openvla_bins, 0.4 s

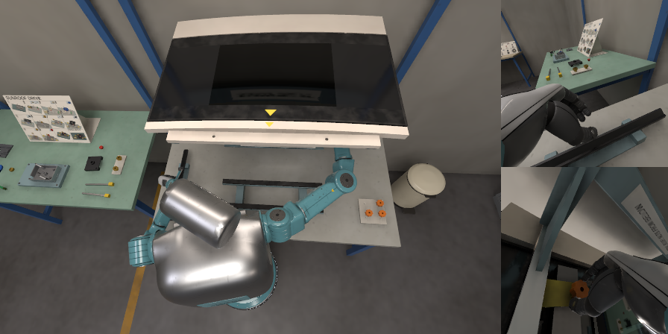R 312 -378 922, -8 -43 -90, -47 -78 41, 25, tips 16 19 124, 15 75 125, 7 44 74. L -424 57 1353, 10 -11 99, 99 4 -10, 23, tips 15 -28 124, 22 -66 125, 4 -65 126. Base. Camera 1336, -8 -43 -90

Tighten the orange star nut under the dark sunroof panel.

129 127 129 132 153 179 66 128 128 128 128 128 128 128 128 128 128 128 128 128 128 128 61 128 128 128 128 128 128 128 128 128 128 128 128
